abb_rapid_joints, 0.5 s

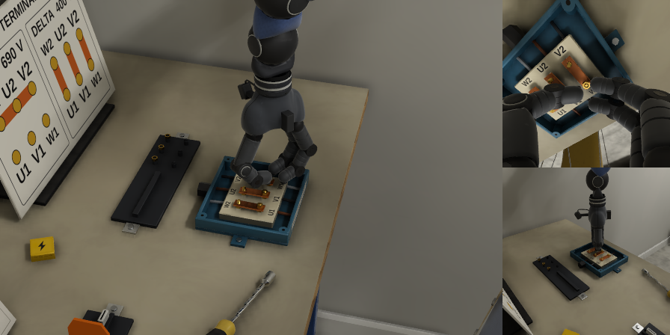R joints 120 36 -133 118 -58 13 -88, 661 -219 837, -5 1 -100, -28 -96 0, 7, tips 0 -15 159, 15 14 160, -15 14 160. Torso joints 592. Base. Camera -25 680 1718, 50 -62 -60, -77 -64 2
MoveAbsJ [120.3,36.3,-133.1,118.2,-58.3,13.0,-87.8], vmax, fine, tool0;
g_MoveTo 7.0;
Set_thumb [0.0,-15.4,158.5];
Set_index [15.2,14.3,160.0];
Set_middle [-15.2,13.9,160.0];
Set_torso [591.8];
Set_base [0.0,0.0,0.0];

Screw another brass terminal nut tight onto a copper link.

MoveAbsJ [122.9,33.3,-137.5,118.4,-55.9,13.1,-141.3], vmax, fine, tool0;
g_MoveTo 7.1;
Set_thumb [0.0,-15.5,158.6];
Set_index [15.2,14.2,159.9];
Set_middle [-15.2,14.3,160.0];
Set_torso [590.0];
Set_base [-0.1,0.2,0.0];
